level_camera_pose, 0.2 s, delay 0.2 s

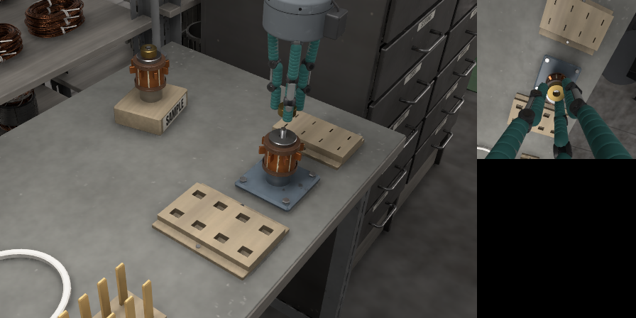R 103 543 824, 0 100 0, 89 0 46, 28. Camera 689, 3 62 78, 100 -4 0
R526636456500600500589500546028

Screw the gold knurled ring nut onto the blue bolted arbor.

R524637450500600500583500555000
